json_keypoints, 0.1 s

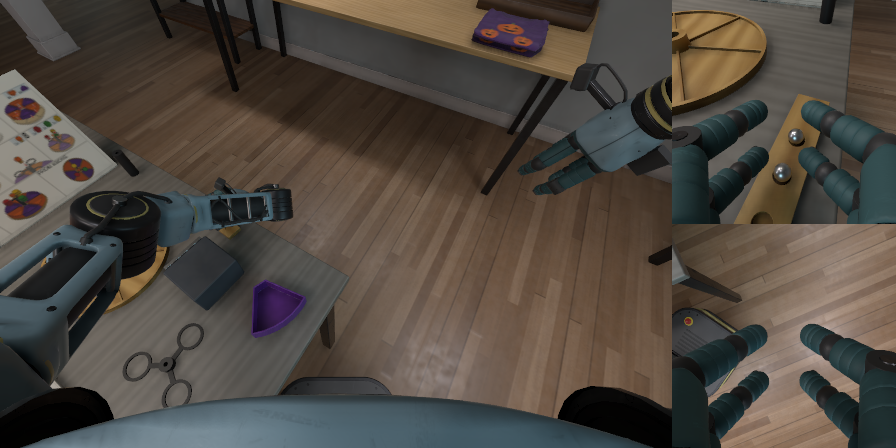R 422 -316 339, 28 20 -94, 58 -81 0, 21, tips 19 -18 131, 19 18 131, -19 19 131, -19 -19 131. L 556 322 66, 25 88 -40, 96 -28 0, 21, tips 19 19 131, 19 -18 131, -19 -19 131, -19 19 131. Base. Head 0 57. Camera 124 -1 658, 54 0 -84, 0 -100 0
{"right": {"points": [388.6, -339.5, 451.9, 410.1, -299.1, 339.1, 433.8, -332.2, 339.1], "thumb": [18.6, -18.4, 131.1], "index": [18.6, 18.5, 131.3], "middle": [-18.6, 19.1, 131.0], "ring": [-18.6, -19.0, 130.9]}, "left": {"points": [525.9, 216.6, 114.5, 576.0, 316.3, 66.0, 536.6, 327.8, 66.1], "thumb": [18.6, 18.8, 131.2], "index": [18.6, -18.5, 131.1], "middle": [-18.6, -18.8, 131.0], "ring": [-18.6, 18.5, 130.8]}, "base": [0.0, 0.0, 0.000], "head": [-0.001, 0.994]}

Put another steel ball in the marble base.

{"right": {"points": [388.7, -339.8, 451.8, 410.2, -299.3, 339.1, 433.9, -332.5, 339.1], "thumb": [18.6, -18.9, 131.5], "index": [18.6, 17.6, 131.5], "ring": [-18.6, -19.5, 130.9]}, "left": {"points": [526.8, 217.4, 113.9, 577.1, 317.1, 65.4, 537.3, 328.6, 65.5], "index": [18.6, -18.9, 131.3], "middle": [-18.6, -18.9, 131.0]}, "base": [0.1, -0.1, 0.000], "head": [-0.003, 0.994]}
